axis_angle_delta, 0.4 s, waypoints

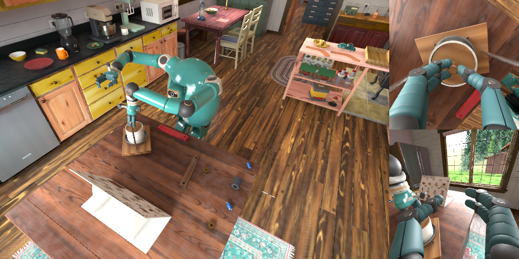R 540 -163 1238, 73 68 0, 68 -73 2, 40, tips 0 -29 146, 12 28 147, -12 28 147. L 516 56 1066, 11 -7 -99, -73 -68 -3, 8, tips 0 13 145, 12 -11 146, -12 -12 146. Base. Camera 944 973 1898, -53 -51 -67, -71 70 3

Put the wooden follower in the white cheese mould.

right position: 0.0 0.0 0.0; gripper: 4.0; thumb: 0.0 0.0 0.0; index: 0.0 0.0 0.0; middle: 0.0 0.0 0.0
left position: 0.0 0.0 -1.6; gripper: 0.0; thumb: 0.0 -1.3 -0.6; index: 0.0 1.1 -0.5; middle: 0.0 1.1 -0.5
base: 0.0 0.0 0.0
